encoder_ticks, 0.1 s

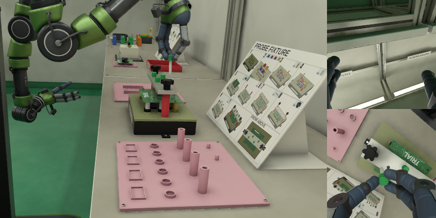R joints -11 9 124 -35 -108 -137, 488 -201 216, -2 2 -100, -63 77 2, 6, tips 0 -11 145, 12 12 146, -12 11 146. L joints -8 -20 22 -113 -108 93, 148 365 -28, 91 27 31, -33 94 13, 126, tips 0 75 145, 12 -74 147, -12 -74 147. Torso joints 709. Base. Camera 312 -1118 325, 17 95 -28, 99 -16 6
1925,2147,3456,1646,821,487,6,0,-11,145,12,12,146,-12,11,146,1952,1823,2300,758,821,3110,126,0,75,145,12,-74,147,-12,-74,147,709,0,0,2048

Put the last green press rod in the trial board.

1890,2137,3434,1637,833,526,0,0,-7,144,12,8,145,-12,9,145,1952,1824,2299,757,821,3110,126,0,75,145,12,-74,147,-12,-74,147,709,0,0,2048
